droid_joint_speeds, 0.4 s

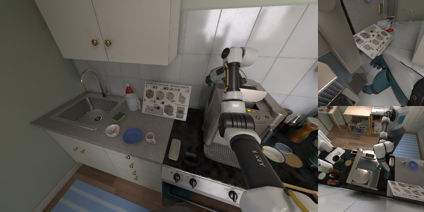R joints 70 29 64 28 -98 -94, 625 -515 1285, 48 -54 -69, 44 83 -34, 70, tips 15 5 125, 21 90 125, 4 90 125, -12 91 121, -28 92 108. Torso joints 457. Base. Camera 68 -39 1576, 79 -14 -59, -18 -98 -2

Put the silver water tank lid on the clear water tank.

[-0.11, -0.16, 0.32, -0.07, -0.06, 0.23, 0.27, 0.001, -0.004, 0.000, 0.000, 0.000, 0.000, 0.000, 0.000, 0.000, 0.000, 0.000, 0.000, 0.000, 0.000, 0.000, 0.000, 0.000, 0.000, 0.000]
